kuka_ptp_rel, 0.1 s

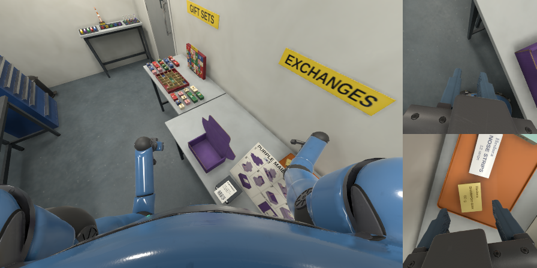R joints 51 33 53 -9 -84 68, 397 -666 112, -9 -13 -99, -88 48 2, 75. L joints 4 -2 111 4 -85 -9, 507 230 182, 41 -4 -91, -9 -100 0, 30. Torso joints 814. Base. Camera 100 -5 927, 55 -4 -84, -7 -100 0

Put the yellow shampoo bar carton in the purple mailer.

R: PTP_REL {A1 0.20, A2 1.37, A3 -4.24, A4 0.41, A5 2.41, A6 1.56}
L: PTP_REL {A1 0.00, A2 -0.03, A3 0.05, A4 0.00, A5 0.00, A6 0.00}
